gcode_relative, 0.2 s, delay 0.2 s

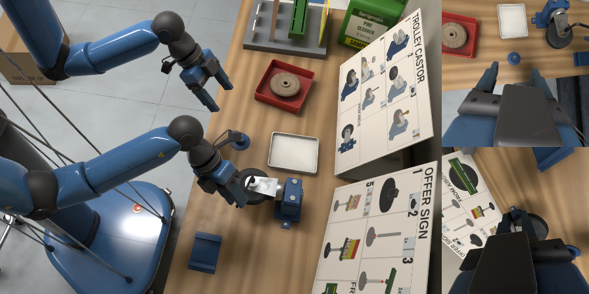R 563 -18 138, 53 -23 -81, -75 31 -58, 26. L 469 239 186, 56 -15 -82, -25 -97 0, 70. Base. Camera 615 -343 962, -13 48 -87, 98 21 -3

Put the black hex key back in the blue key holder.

T1 G91 G1 X1.5 Y4.2 Z0.5 A-0.8 B-2.0 C1.0 S26.1
M100 (base) 0.4 -0.2 0.0
